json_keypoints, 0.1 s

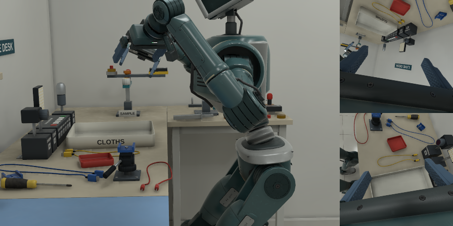R 360 -205 299, 31 67 -67, 92 -3 40, 110. L 329 311 375, 42 -69 -59, 86 50 3, 110. Base. Camera 252 1642 466, -1 -98 -18, -100 1 -2
{"right": {"points": [322.3, -285.8, 379.7, 300.5, -203.8, 272.7, 419.5, -207.1, 325.0]}, "left": {"points": [277.8, 394.1, 445.1, 384.8, 344.2, 376.6, 272.6, 278.6, 372.6]}, "base": [0.0, 0.0, 0.000]}

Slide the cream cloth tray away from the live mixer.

{"right": {"points": [322.0, -285.3, 379.8, 300.2, -203.4, 272.8, 419.2, -206.8, 325.1]}, "left": {"points": [277.6, 394.8, 444.9, 384.6, 344.8, 376.5, 272.4, 279.2, 372.5]}, "base": [4.7, -5.4, 0.006]}
